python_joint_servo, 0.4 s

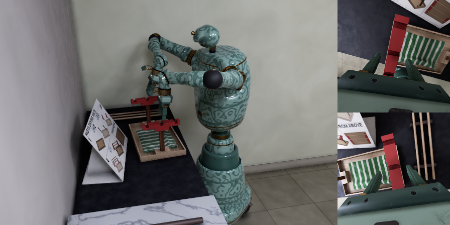R joints 129 51 -118 139 103 -89 -58, 414 -205 253, 40 -5 -92, -13 -99 0, 68. L joints 122 41 -110 113 125 -91 -91, 468 169 256, 13 -1 -99, -13 -99 0, 68. Torso joints 316. Base. Camera 1024 1697 1002, -33 -85 -41, -93 38 -3
right.servo_j([2.257, 0.883, -2.054, 2.424, 1.795, -1.558, -1.009])
right.gripper.move(0.068)
left.servo_j([2.121, 0.708, -1.923, 1.969, 2.180, -1.582, -1.594])
left.gripper.move(0.068)
torso.move(0.316)
base.move(0.000, 0.000, 0.000)

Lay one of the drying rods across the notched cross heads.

right.servo_j([2.256, 0.910, -2.057, 2.416, 1.800, -1.560, -1.044])
right.gripper.move(0.031)
left.servo_j([2.120, 0.707, -1.923, 1.967, 2.181, -1.583, -1.594])
